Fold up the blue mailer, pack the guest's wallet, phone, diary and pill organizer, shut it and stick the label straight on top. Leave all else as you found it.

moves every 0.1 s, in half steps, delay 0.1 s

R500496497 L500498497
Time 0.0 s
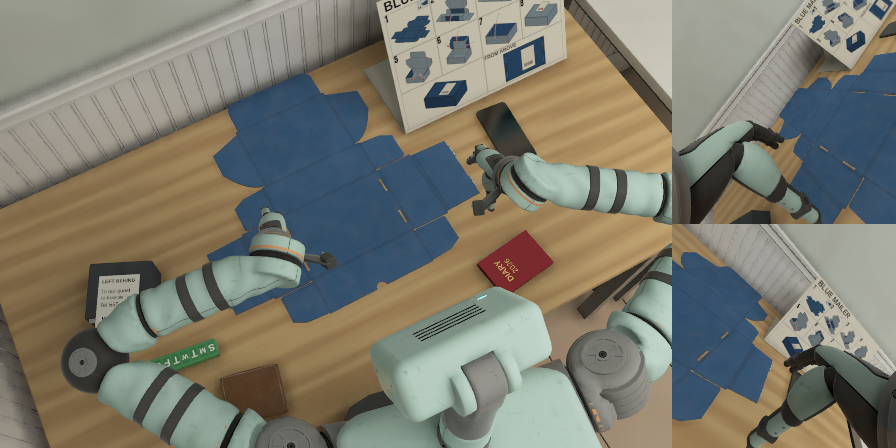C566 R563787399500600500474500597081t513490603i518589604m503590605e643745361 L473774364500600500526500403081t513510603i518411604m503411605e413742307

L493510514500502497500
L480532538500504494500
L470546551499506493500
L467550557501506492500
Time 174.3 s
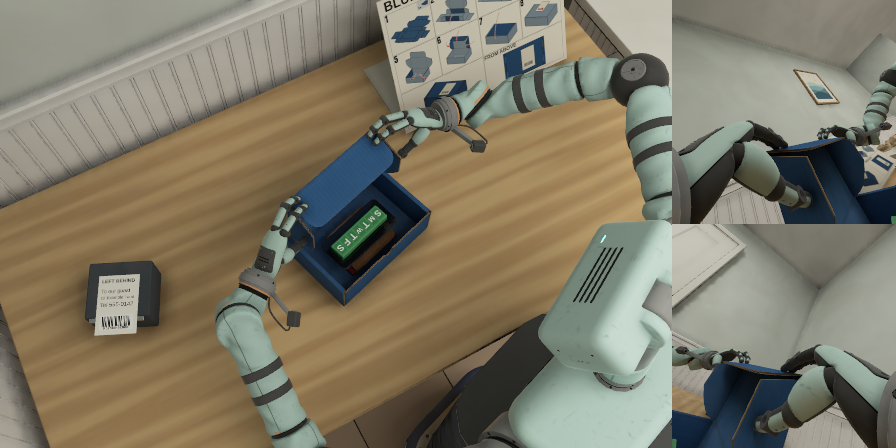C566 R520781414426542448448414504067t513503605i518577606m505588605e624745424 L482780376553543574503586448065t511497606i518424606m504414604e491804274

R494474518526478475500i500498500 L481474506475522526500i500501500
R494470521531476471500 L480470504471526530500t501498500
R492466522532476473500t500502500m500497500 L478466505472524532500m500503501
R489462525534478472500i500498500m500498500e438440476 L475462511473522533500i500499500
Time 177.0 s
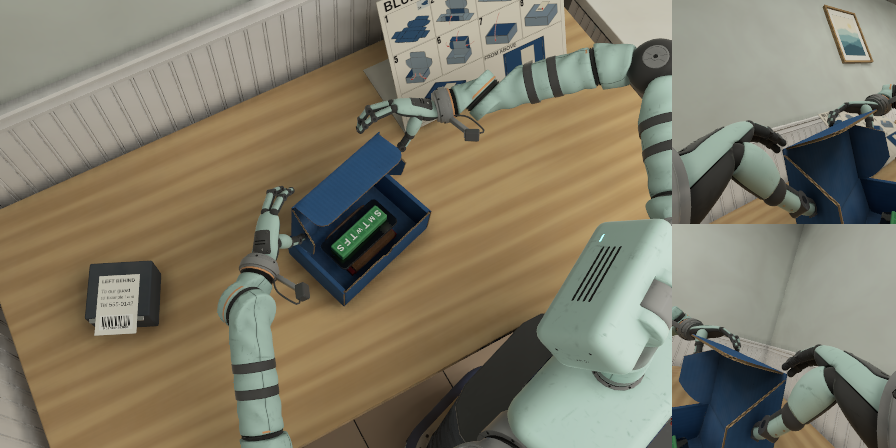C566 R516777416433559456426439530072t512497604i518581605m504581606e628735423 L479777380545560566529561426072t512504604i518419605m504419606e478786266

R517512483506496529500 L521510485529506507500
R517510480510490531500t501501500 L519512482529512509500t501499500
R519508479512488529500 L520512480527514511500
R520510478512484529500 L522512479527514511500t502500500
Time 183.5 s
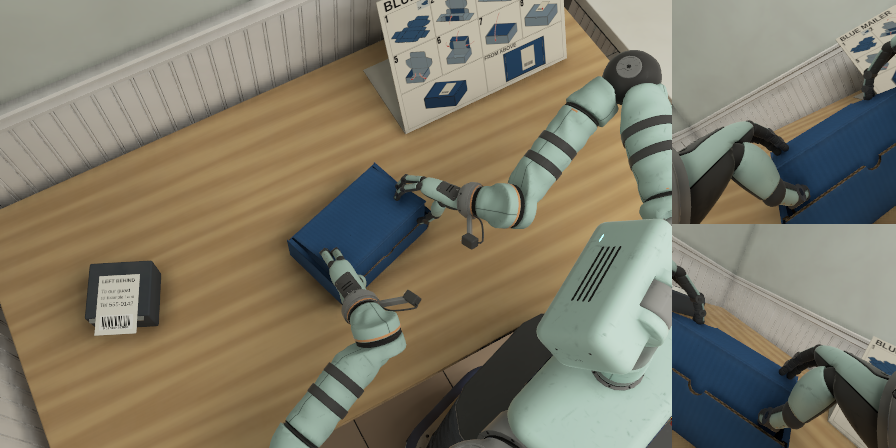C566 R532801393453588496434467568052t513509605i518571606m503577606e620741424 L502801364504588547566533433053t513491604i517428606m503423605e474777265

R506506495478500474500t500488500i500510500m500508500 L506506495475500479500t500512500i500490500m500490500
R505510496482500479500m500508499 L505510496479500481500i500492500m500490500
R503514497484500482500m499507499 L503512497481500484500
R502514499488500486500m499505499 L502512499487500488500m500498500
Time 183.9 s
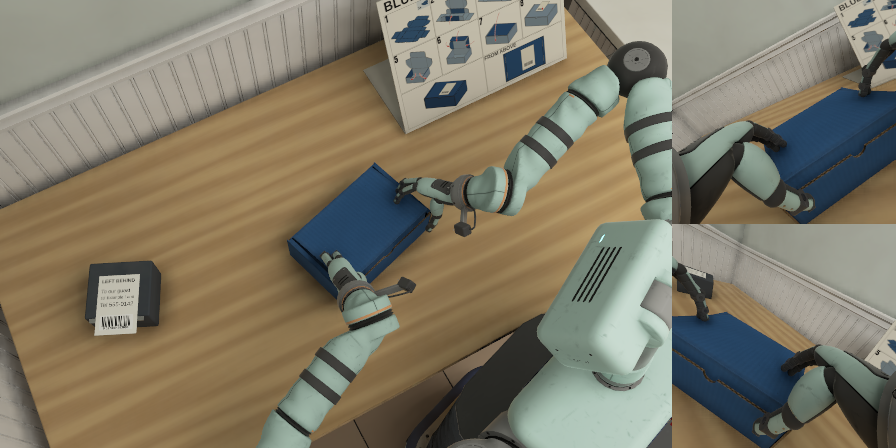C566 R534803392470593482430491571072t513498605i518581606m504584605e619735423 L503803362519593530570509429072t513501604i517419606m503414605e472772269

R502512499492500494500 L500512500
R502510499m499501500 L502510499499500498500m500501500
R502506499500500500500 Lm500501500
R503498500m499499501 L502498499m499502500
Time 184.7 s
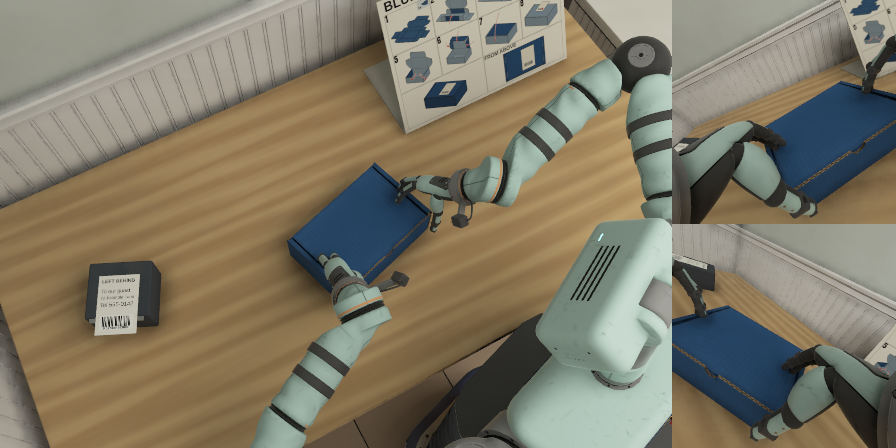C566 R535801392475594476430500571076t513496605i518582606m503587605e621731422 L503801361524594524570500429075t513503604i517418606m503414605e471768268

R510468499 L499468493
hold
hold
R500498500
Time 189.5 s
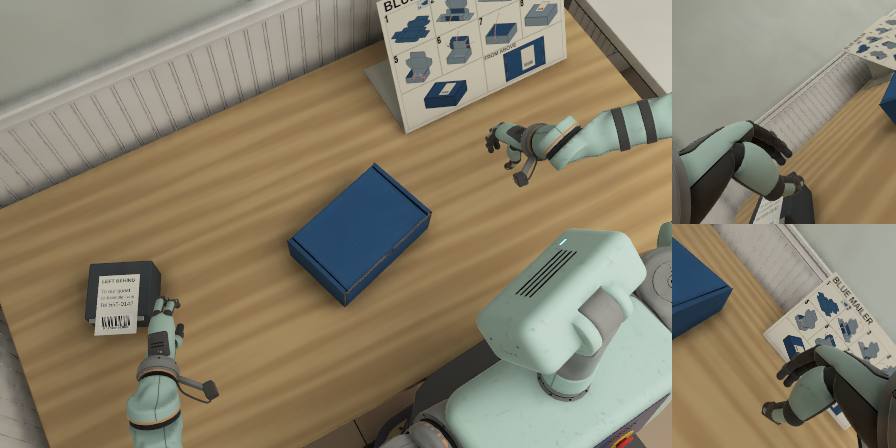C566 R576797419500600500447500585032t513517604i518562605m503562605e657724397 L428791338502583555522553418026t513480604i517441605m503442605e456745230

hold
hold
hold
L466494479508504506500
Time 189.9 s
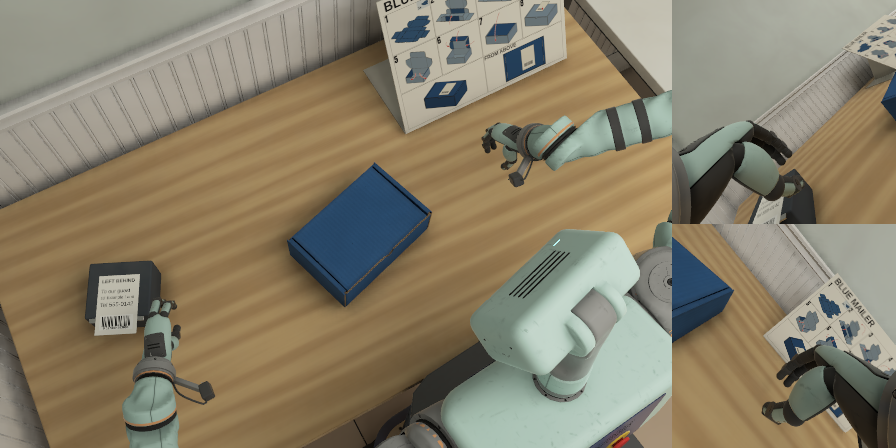C566 R574797419500600500447500585032t513517604i518562605m503562605e657724397 L427791338503583555522553418026t513480604i517441605m503442605e456745230

L425494458513508512500
L415494452517508514500
L415494452517508514500
L416494453517508514500
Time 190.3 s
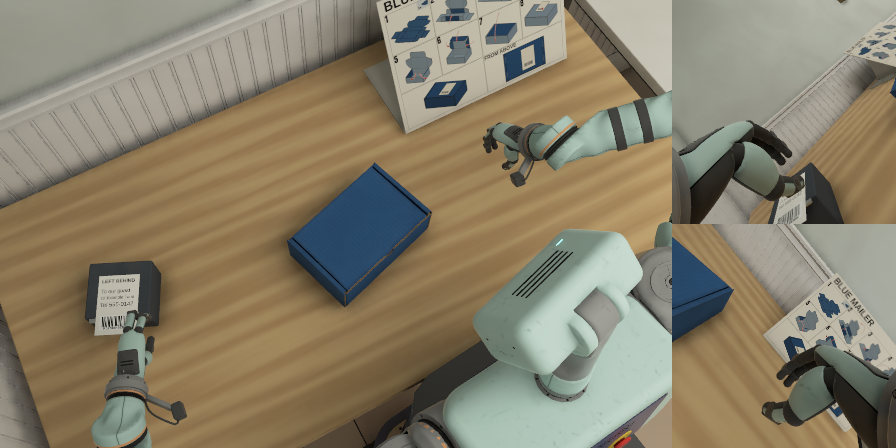C566 R575797419500600500447500585032t513517604i518562605m503562605e657724397 L414790331500578562514562423026t513480604i517441605m503442605e457755228

L423494458516506515500
L455496475511504509500
hold
hold
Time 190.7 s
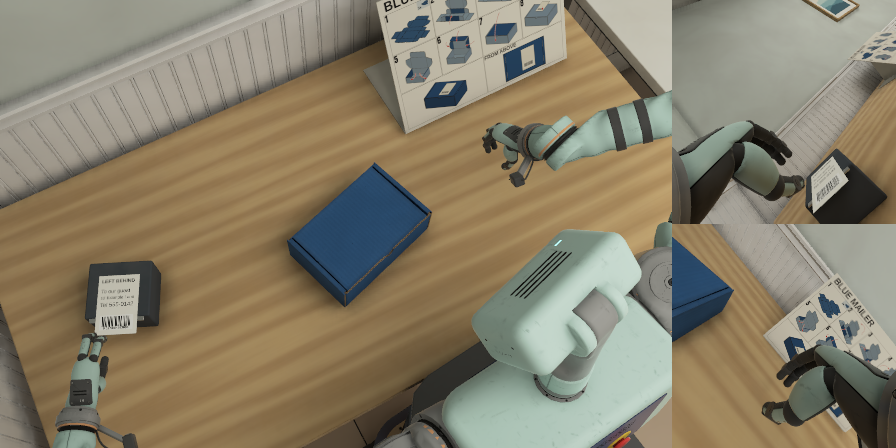C566 R574797419500600500447500585032t513517604i518562605m503562605e657724397 L398790323496570571504571430026t513480604i517441605m503442605e455764233

hold
hold
hold
R500500500 L502496499
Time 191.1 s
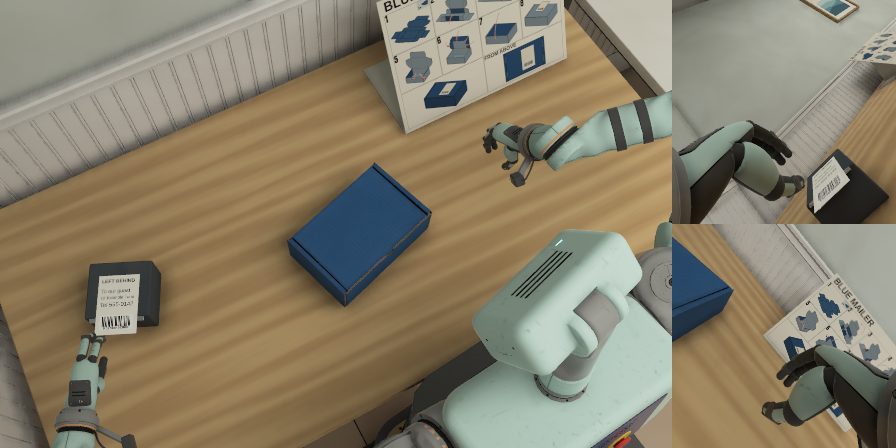C566 R575797419500600500447500585032t513517604i518562605m503562605e657724397 L398790323496570571504571430026t513480604i517441605m503442605e455764233

hold
hold
hold
L501538502517500501500
L501580510534500503500
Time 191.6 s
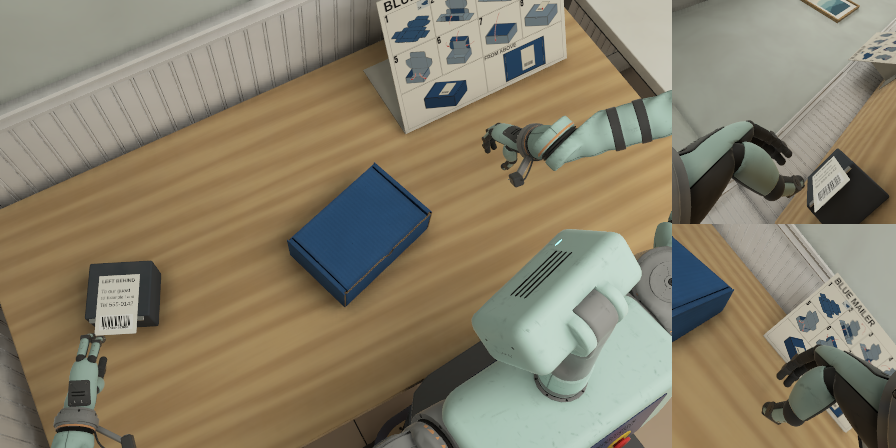C566 R574797419500600500447500585032t513517604i518562605m503562605e656725397 L397790323496570571504571430026t513480604i517441605m503442605e455764233

L498588528535500502500
L499576543527500501500
L502542540514500501500
L503508529
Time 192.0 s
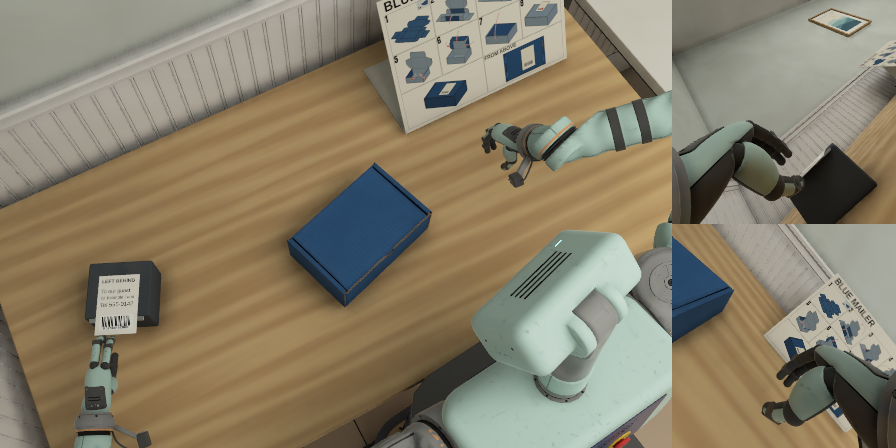C566 R574797419500600500447500585032t513517604i518562605m503562605e656725397 L397807329496551586503586449026t513480604i517441605m503442605e457787245

L504494523
L501494520
L500496513
hold
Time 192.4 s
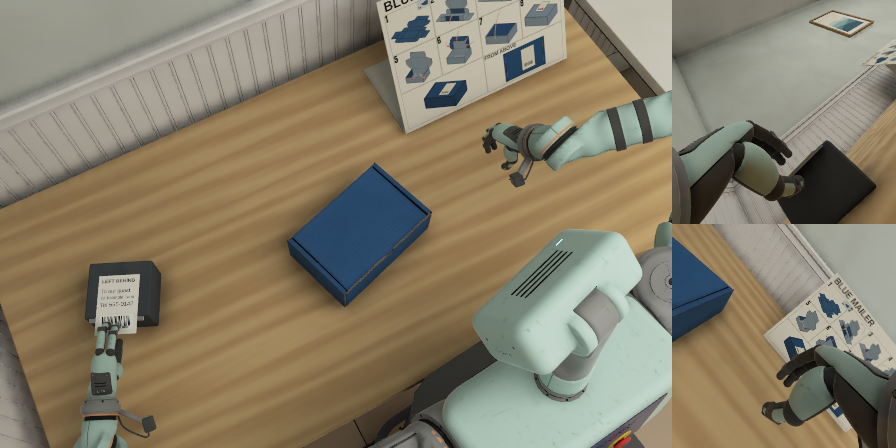C566 R574797419500600500447500585032t513517604i518562605m503562605e656725397 L397809335496550586503587450026t513480604i517441605m503442605e457789250

hold
hold
Lt500498500i500503500m500503500
Lt500496500i500505500m500505500
Li500505500m500505500
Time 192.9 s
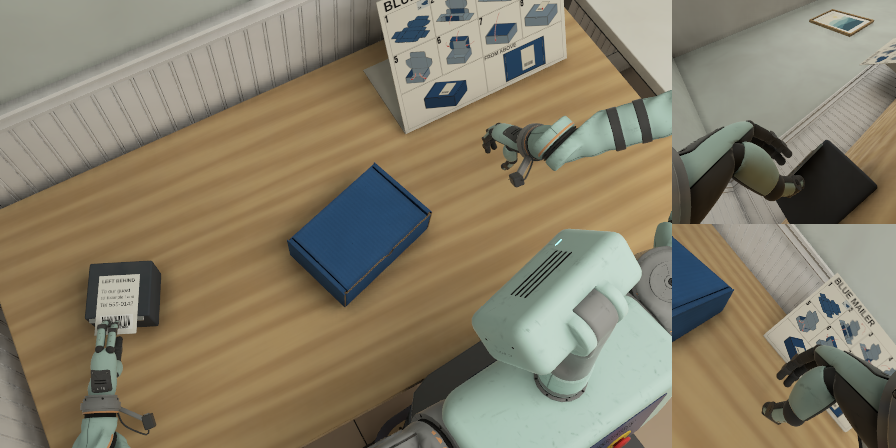C566 R574797419500600500447500585032t513517604i518562605m503562605e656725397 L397809336496550586503586450025t513480604i517442605m503442605e457789250

Lt500496500i500505500m500506500
Lt500497500i500505500m500505500
Lt500497500i500506500m500506500
Lt500497501i500506500m500506500
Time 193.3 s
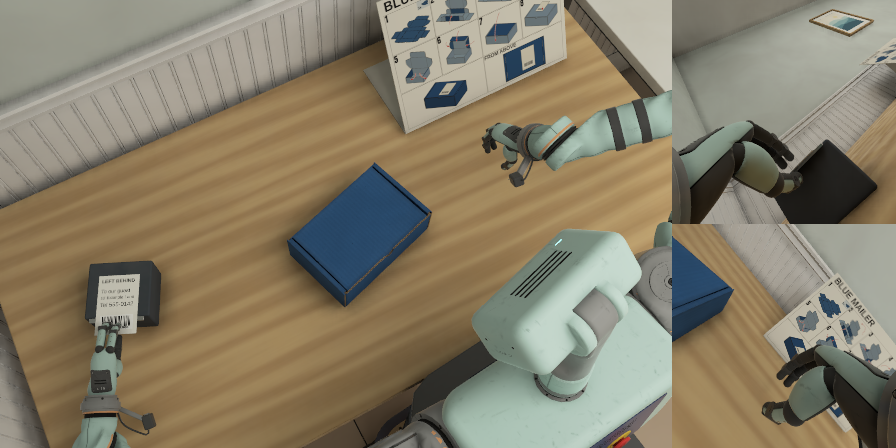C566 R574797419500600500447500585032t513517604i518562605m503562605e656725397 L397809336496550586503586450014t513475604i517448606m503449606e457789250

Lt500496501i500506500m500506500
Lt500496500i500506500m500506500
Lt499494500i500505500
L503492497t499493499i500504499
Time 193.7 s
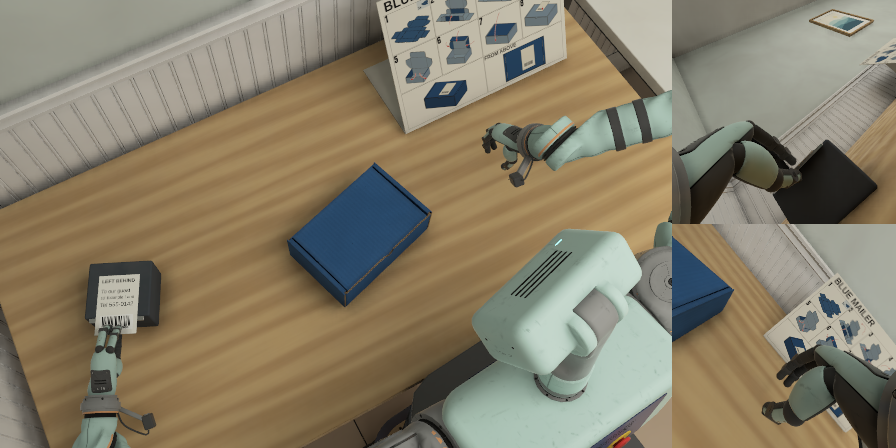C566 R574797419500600500447500585032t513517604i518562605m503562605e656725397 L397809336496550586503586450004t513471605i517454606m503456606e457789250

L503470495
L504448492t500496499i500503499m501503499
L502436487t500493498i500504499m501505498
L504434486t501489496i500506498m501505497
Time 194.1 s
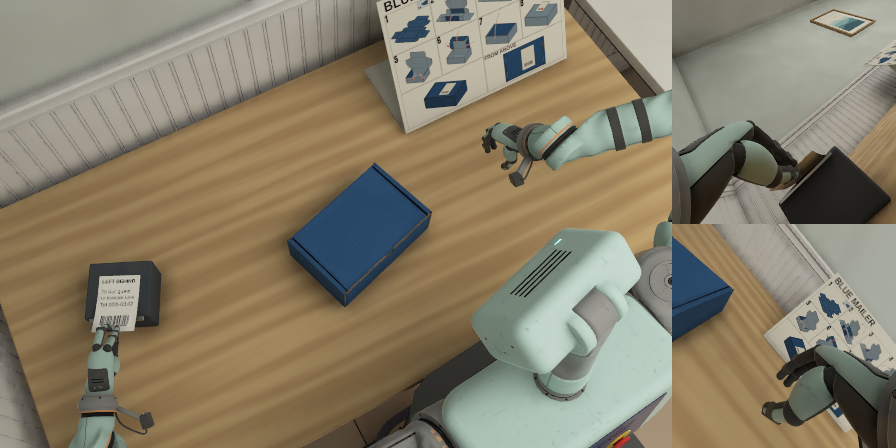C566 R574798419500600500447500585032t513517604i518562605m503562605e656725397 L397803335496550586503586450000t512469605i517459605m503457606e456786247

L504436489t502487495m500505497
R503498500 L502436490i499507497
L504436489
L504440489e498478486
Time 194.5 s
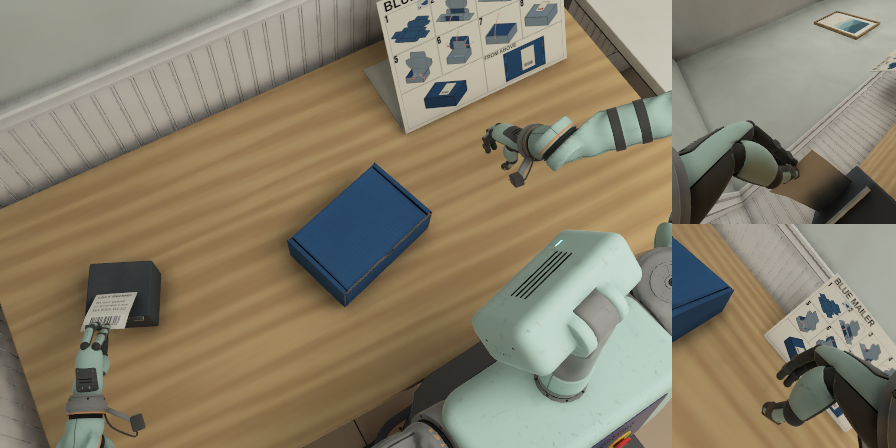C566 R574797419500600500447500585032t513517604i518562605m503562605e656725397 L397790332496551586503586450000t513468605i518459605m503459605e455779241

L503462495t501489496e499492496
L503486497e498498501
hold
L502498499501500502500
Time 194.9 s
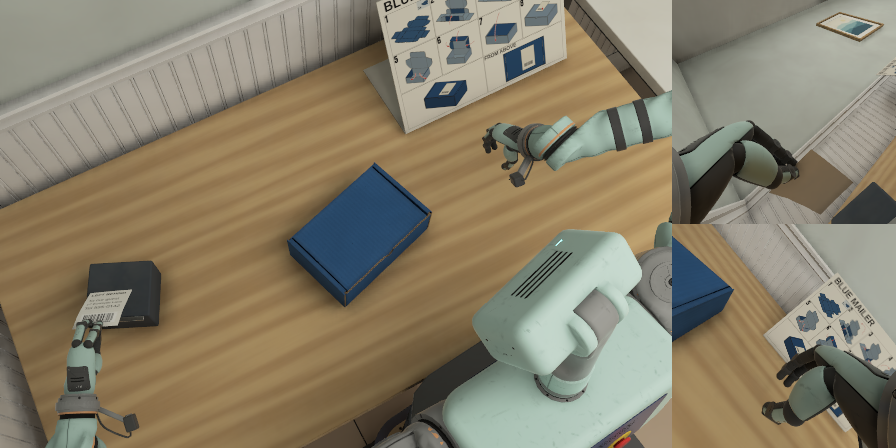C566 R575797419500600500447500585032t513517604i518562605m503562605e656725397 L397782331496550586503586450000t513467604i518459605m503459605e455776239

hold
hold
L538496520500496500500
L573496543500492500500
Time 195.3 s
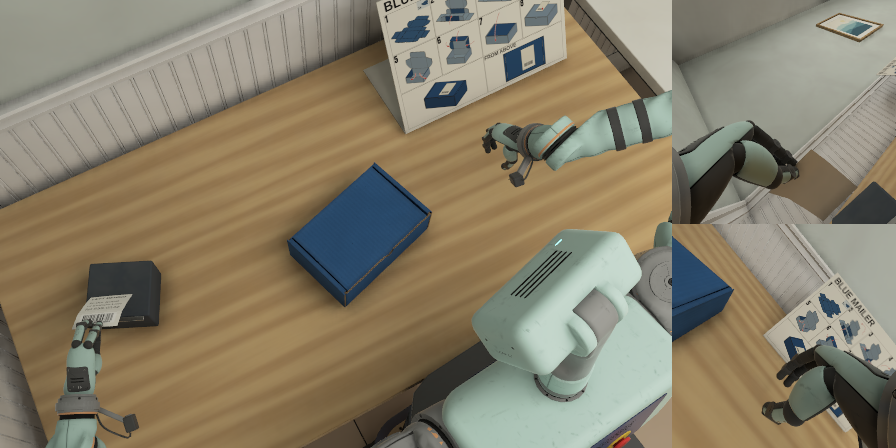C566 R574797419500600500447500585032t513517604i518562605m503562605e656725397 L397782331495550586502587450000t513467604i518459605m503459605e455776239

L584496547500490500500
L585496548500490500500
L584496550500492500500
L583498548501492502500
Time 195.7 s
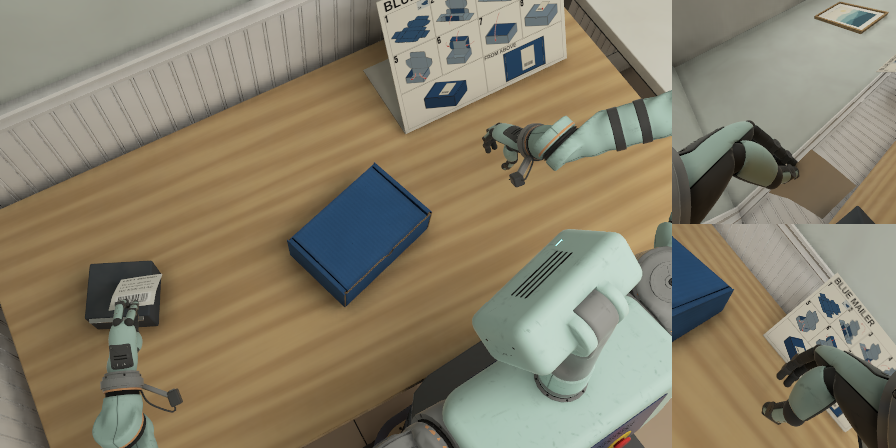C566 R575797419500600500447500585032t513517604i518562605m503562605e656725397 L413782341489550586506586450000t513467604i518459605m503459605e460780233

L583498548503492500500
L583496548502492499500
L583498548500492500500
L576498543500492500500
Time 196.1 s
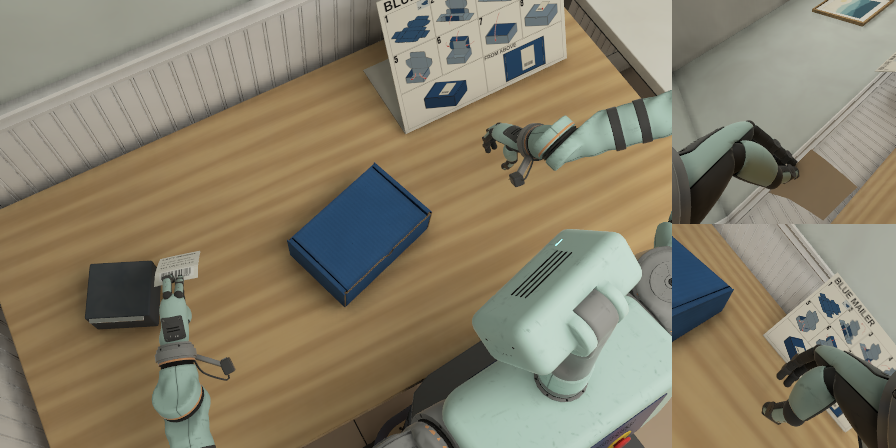C566 R574797419500600500447500585032t513517604i518562605m503562605e656725397 L431782352483550585510587451000t513467604i518459605m503459605e462786235

L548496525
L516496507
L503498497500500500500
hold
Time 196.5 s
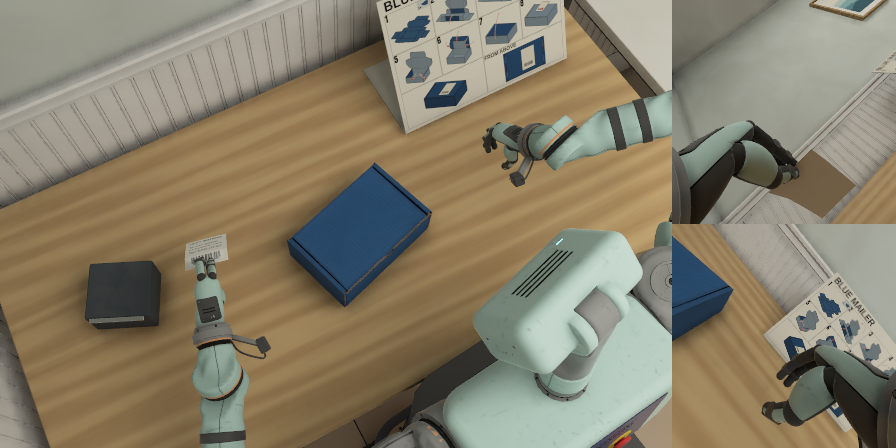C566 R575798419500600500447500585032t513517604i518562605m503562605e656725397 L442782359480550584512587452000t513467604i518459605m503459605e462790238

hold
hold
hold
L500496500
hold
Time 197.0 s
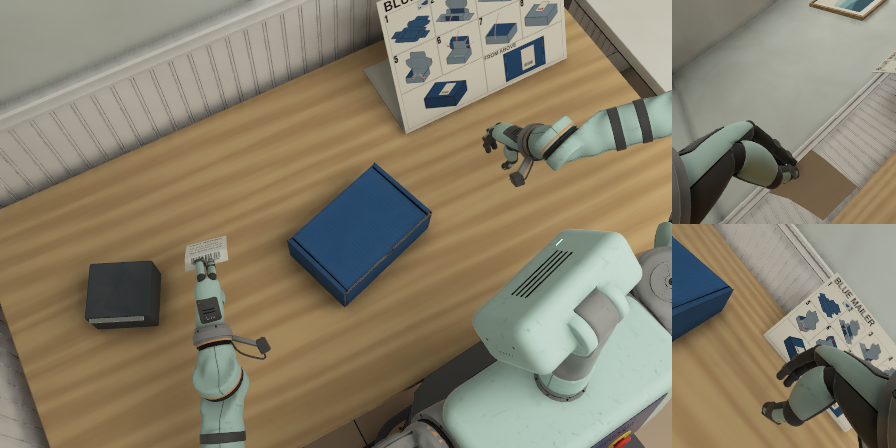C566 R575797419500600500447500585032t513517604i518562605m503562605e656725397 L442782359480550584512587452000t513467604i518459605m503459605e462790238

L500498500t502489496m501503499
hold
hold
hold
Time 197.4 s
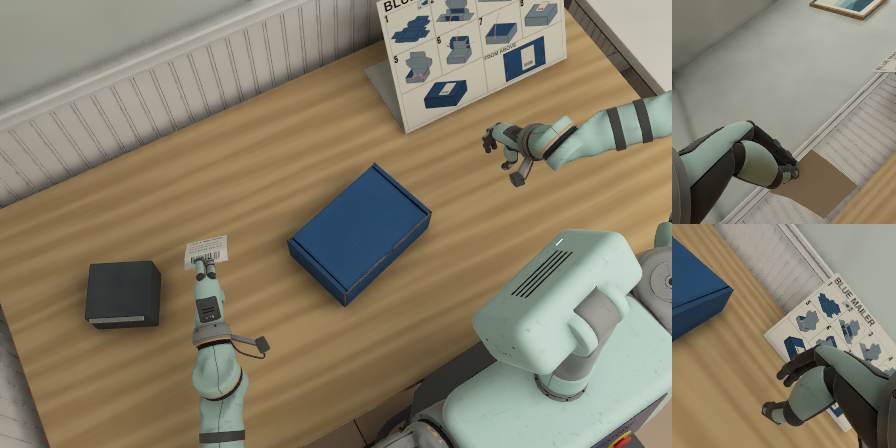C566 R575797419500600500447500585032t513517604i518562605m503562605e656725397 L441783359480550584512587452000t513467604i518459605m504458606e462790239

B499497505
B494486518
B488472535
L516488500500500503500 B484460549
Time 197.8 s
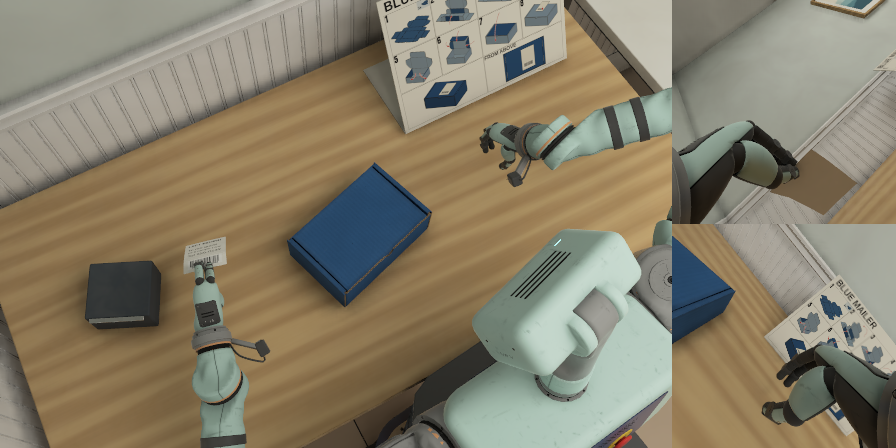C566 R573797419501600500445500583032t513517604i518562605m503562605e657725400 L441784356478550584514587452000t513467604i518459605m504458606e466790236

B482454557
L507494502 B482453558
B484459551
B488470538
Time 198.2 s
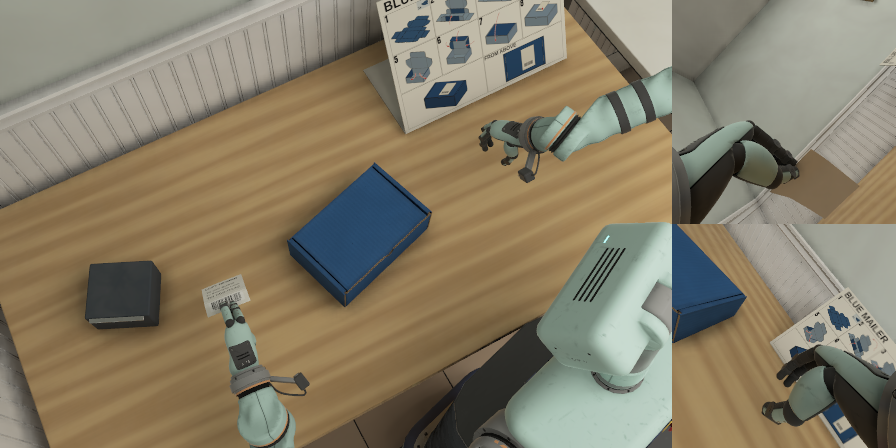C566 R574797421500600500434500575032t513517604i518562605m503562605e657725415 L453782339466550580519587454000t513467604i518459605m504458606e496790223

B494484521
hold
Lt503489496m500504497
hold
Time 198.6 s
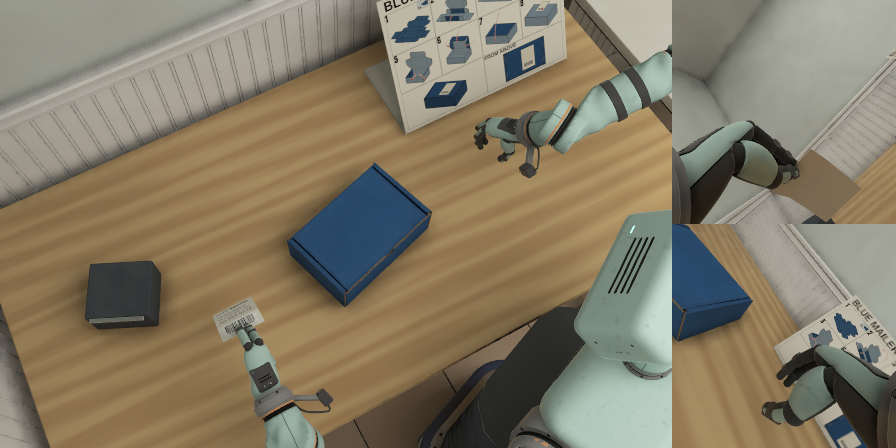C566 R572798422500600500427500568032t513517604i518562605m503562605e655724423 L459782329458550576524587456000t513467604i518459605m504458606e510790218

hold
hold
hold
hold
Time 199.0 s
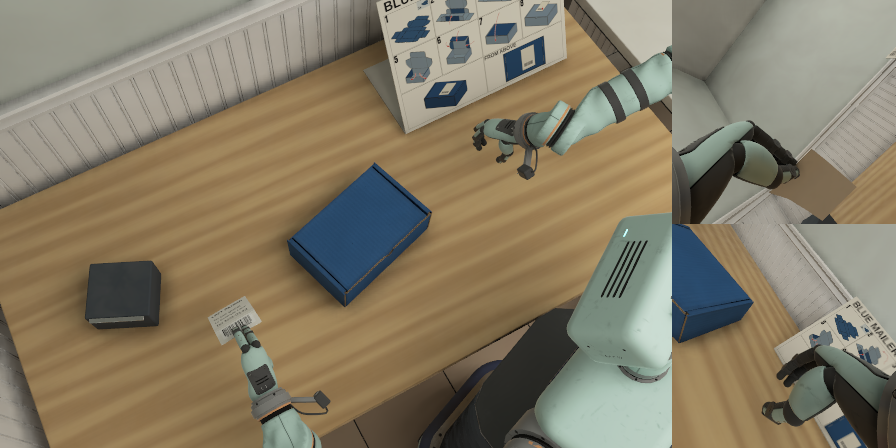C566 R571797422500600500427500568032t513517604i518562605m503562605e656725422 L459782329458550576524587456000t514467604i518459605m504459605e510790218

hold
hold
R499496498500498500500 L507496502
R487494498500484500500 L522494520500494500500
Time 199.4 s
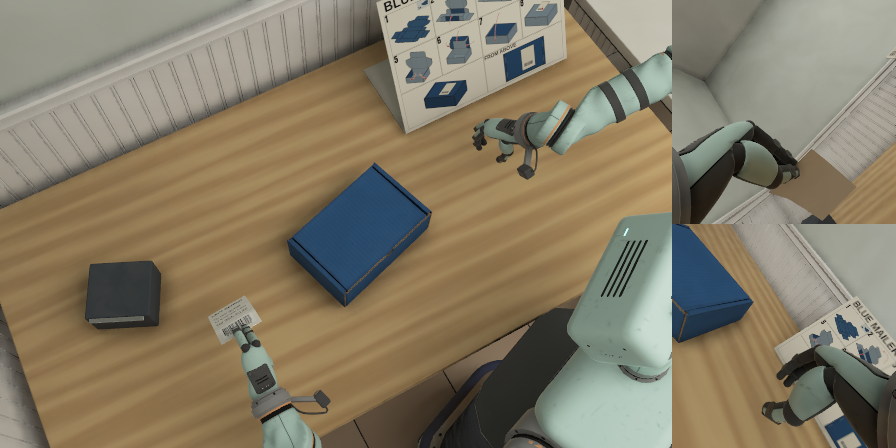C566 R571797422500600500427500568032t513517604i518562605m503562605e656725422 L458783329458550576524587456000t514467604i518459605m504459605e510790218

R473492496500470500500 L538490539500488500500
R466490497500466500500 L546492545500488500500
R466490497501466502500 L547494546500488500500m500503499
R468490496498464501500 L547494546500490500500
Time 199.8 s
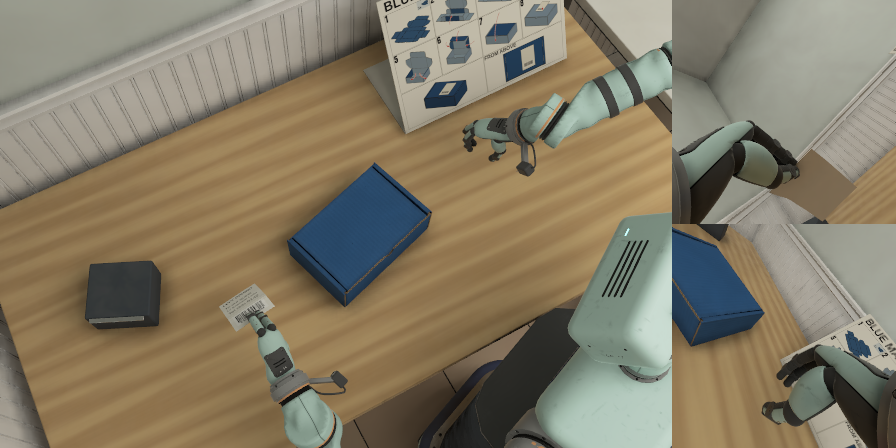C566 R566796421501600500415501553032t513517604i518562605m503562605e653724423 L465782336453550573527587458000t514467604i518459605m504459605e509795224

R466490494498464501500 L547494544500494500500
R466490494501464502500 L547496544500496500500e496530554
R468490496500464500500 L546496545500496500500e498530559
R468490496500466500500 L546496545500496500500e505534564
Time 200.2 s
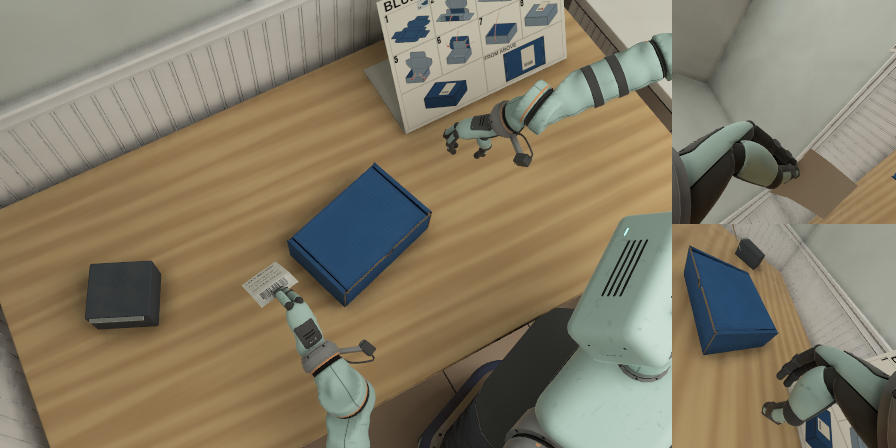C566 R558795421500600500404500528032t513517604i518562605m503562605e649724424 L475781346449550570529587460000t514467604i518459605m504458605e508803236

R466490494501466502500 L546498545500496500500e510534568
R466490494501464502500 L546498545500496500500e513532568
R465490496500464500500 L546496545500494500500e517530570
R465490496498464501500 L544496546
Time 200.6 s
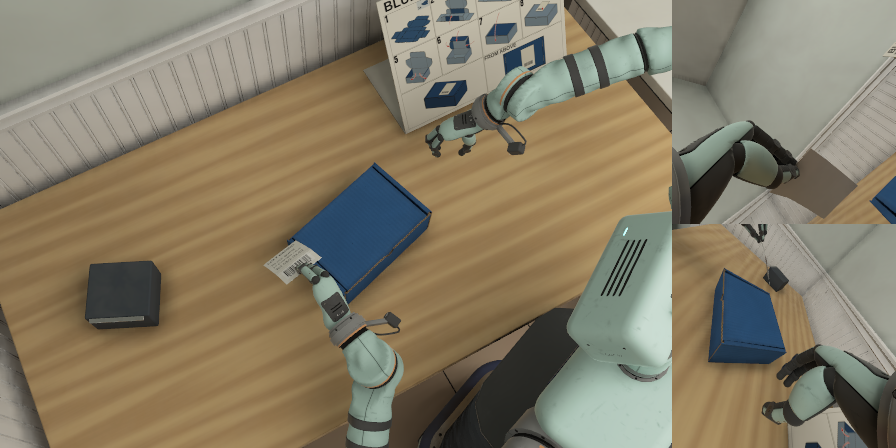C566 R550793420500600500400500501032t513517604i518562605m503562605e642724425 L485781357446550568531587461000t514467604i518459605m504458605e511811250

R466490494501464502500 L544498546500496500500
R466490494501464502500 L546498545500496500500
R466490494500464500500 L546496545500496500500
R466490494500466500500 L545496543500496500500e529510562
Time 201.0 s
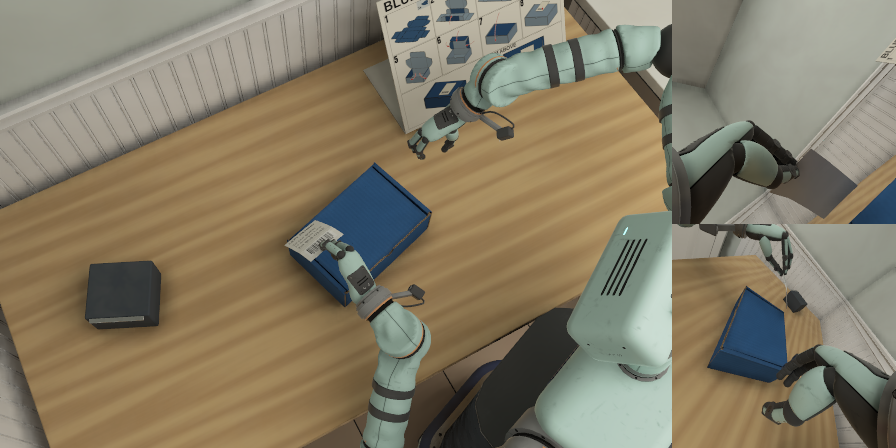C566 R542792419500600500404500473032t513517604i518562605m503562605e634728427 L495781368443550565533587462000t514467604i518459605m504458605e517817266

R466490494500466500500 L545500543500496500500e528508558
R466490494501464502500 L545502543500496500500e532506557
R466492494501464502500 L545504543500496500500e530502554
R465490493500466500500 L545506543e513492549
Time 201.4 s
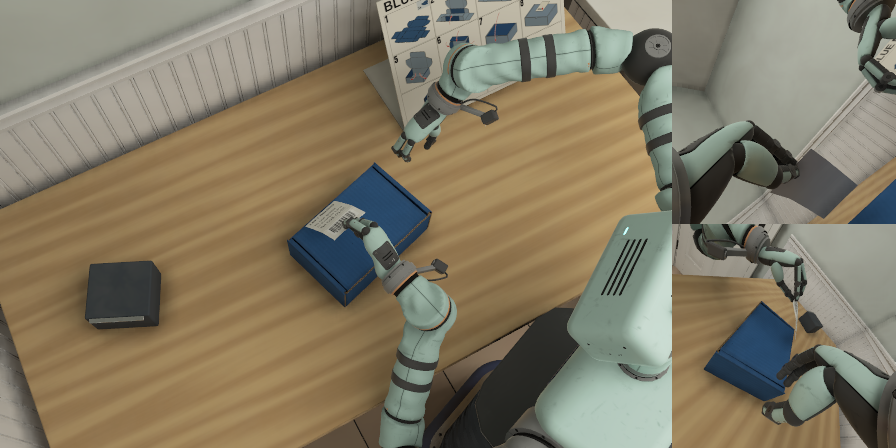C566 R535790419500600500413500451032t513517604i518562605m503562605e624734427 L504782377441550564534587463000t514467604i518459605m504458605e524819279

R468490493500468500500 L541508539502498499500e506490545
R481492496501480502500 L524504522502498499500e505494527
hold
R502496496500500500500 L503496497
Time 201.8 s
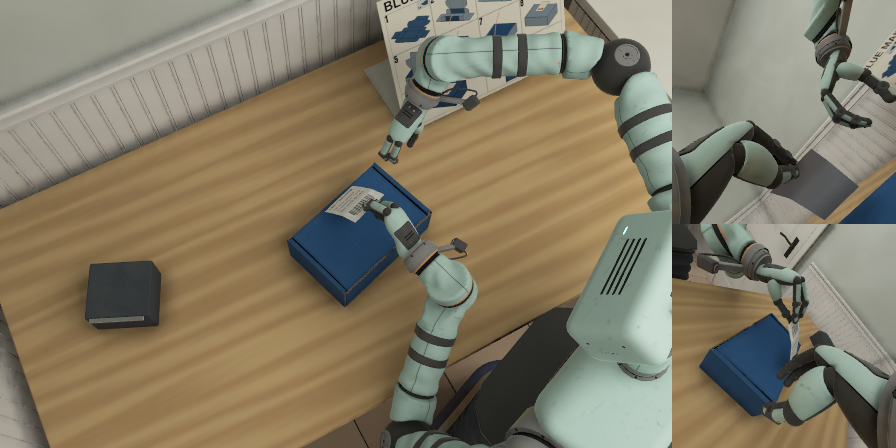C566 R527789418500600500429500430032t513517604i518562605m503562605e614737425 L513784386439550562535587464000t514467604i518459605m504458605e527818288

hold
hold
hold
hold
R499496496
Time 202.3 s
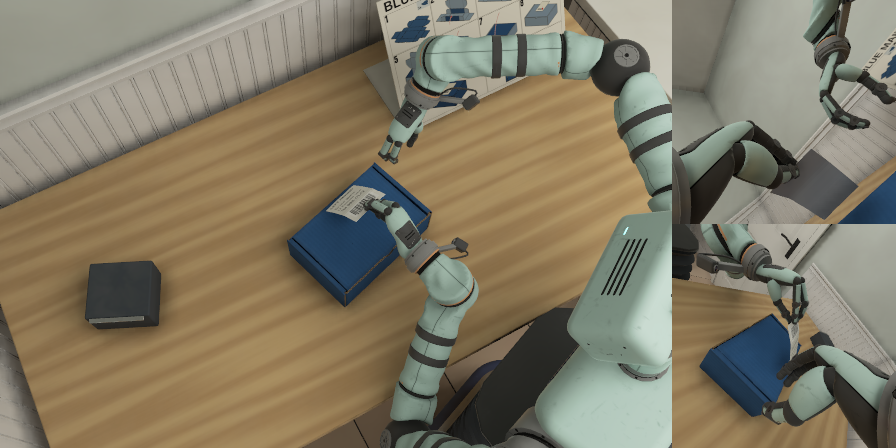C566 R528789418500600500429500430032t513517604i518562605m503562605e614737425 L513784386440550562535587464000t514467604i518459605m504458605e527818288

L499496496
hold
R502496496
L500498497
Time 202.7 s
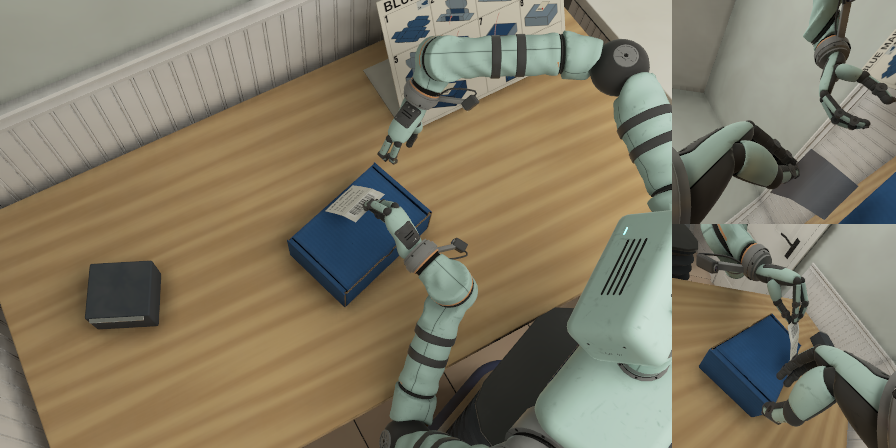C566 R527789418500600500429500430032t513517604i518562605m503562605e614737425 L513784386440550562535587464000t514467604i518459605m504458605e527818288

hold
R492498491 L502502499498498501500
R478502480e472520495 L502510499
R467504473e467526492 L502514499500500503500
R464506470 L502516499
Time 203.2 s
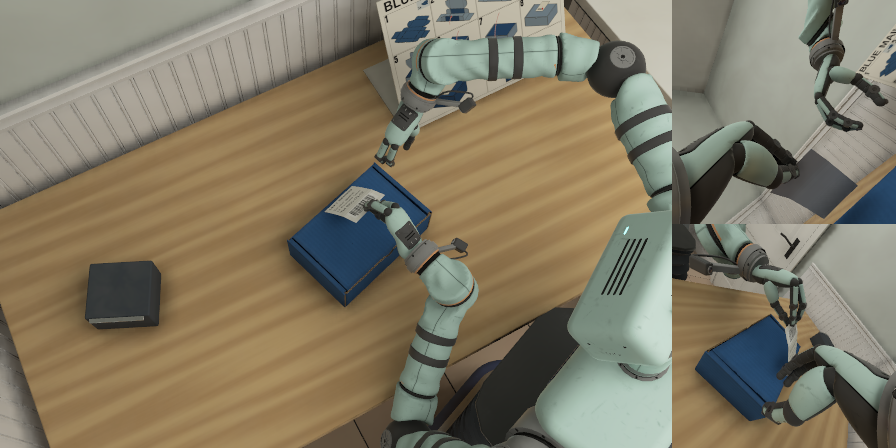C566 R525789416500600500429500430032t513517604i518562605m503562605e612739425 L513785386439550561535587464000t514467604i518459605m504458605e528818288

R464504470 L503514497498500501500
R465504472 L505514496
R464508467 L508518491
R462514461 L515526484
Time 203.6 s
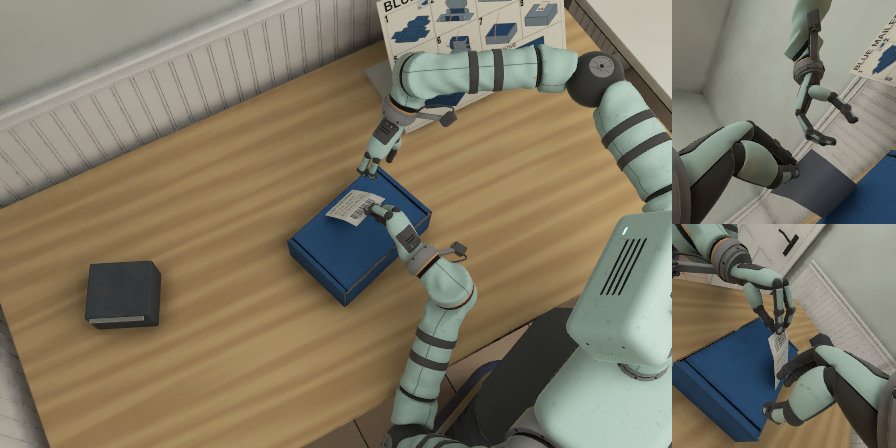C566 R517791410500600500429500430032t513517604i518562605m503562605e604741422 L513789386438550561534587463000t514467604i518459605m504458605e528819286

R461520457 L517530480
R460524456 L516532481
R464530460e458516475 L515536484e505506478
R470540465 L514538486e503504479
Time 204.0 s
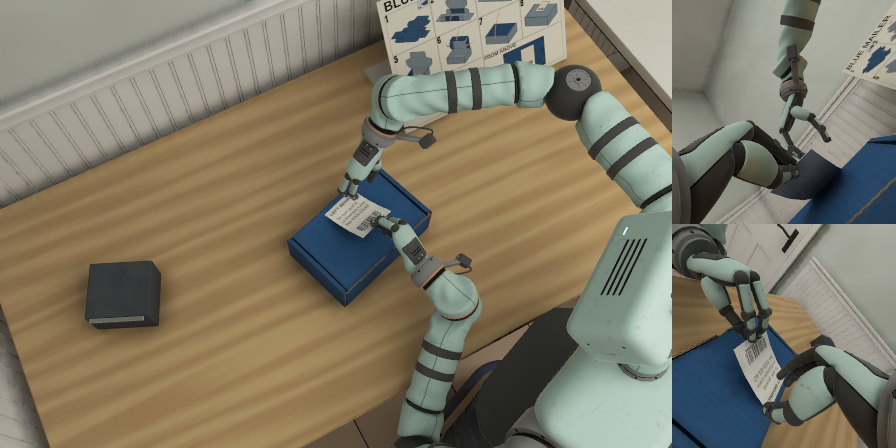C566 R507796401500600500429500430032t513517604i518562605m503562605e595745418 L517796383438550561534587463000t514467604i518459605m504458605e531821281

R479538476 L509528489
R494526490 L505512496
R500518497
R502516499 L500496500
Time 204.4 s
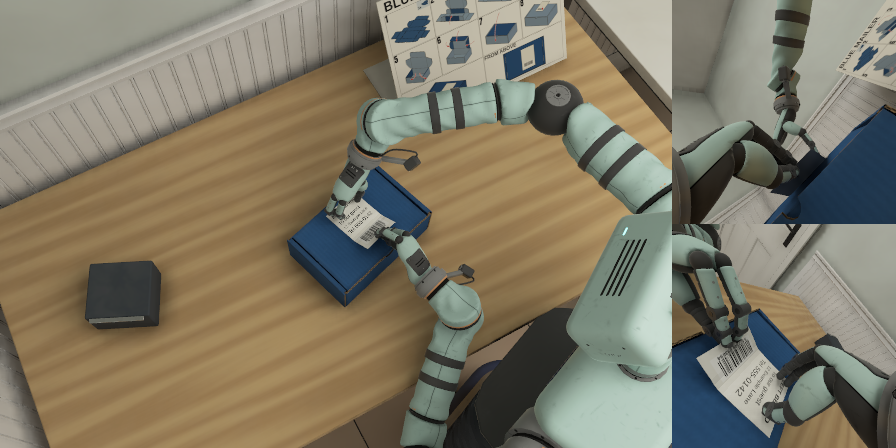C566 R503804396500600500429500430032t513517604i518562605m503562605e589749414 L518803381438550561534587463000t514467604i518459605m504458605e532822277

R503510497
R504508499
R503506500
hold
